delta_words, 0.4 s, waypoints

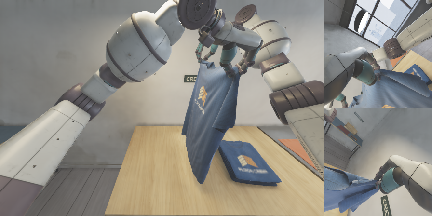R 250 53 737, -17 93 32, -92 -27 29, 0, tips 21 53 151, 31 68 155, 6 67 152. L 250 68 392, 32 85 43, -95 31 8, 0, tips 22 -53 151, 30 -71 155, 5 -66 153. Base. Head 0 28. Camera 770, 0 47 88, 100 0 0

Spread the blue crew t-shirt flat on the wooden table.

R right 74 down 5 tipaway 1 cw 2 tipright 1t504518492i499483493m501496499 L right 74 down 4 near 1 tipnear 1 ccw 2 tipleft 3t502482493i499517493m500504498 B500500500 E500500
